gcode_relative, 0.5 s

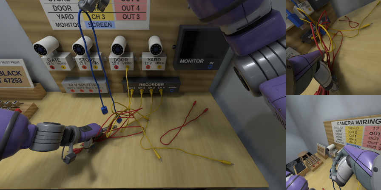R 478 125 472, -31 59 -75, 89 46 0, 0, tips 18 39 107, 19 51 109, 7 45 62, -10 43 56. L 419 195 4, -2 2 -100, -81 58 3, 52, tips 17 -27 106, 26 -143 97, 6 -43 74, -10 -40 66. Base. Head 0 43. Camera 177 0 514, 74 0 -68, 0 -100 0

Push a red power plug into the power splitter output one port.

T1 G91 G1 X1.0 Y1.5 Z7.3 A0.0 B0.4 C0.3 S0.0
T2 G91 G1 X0.0 Y0.0 Z0.0 A0.0 B0.0 C0.0 S51.4
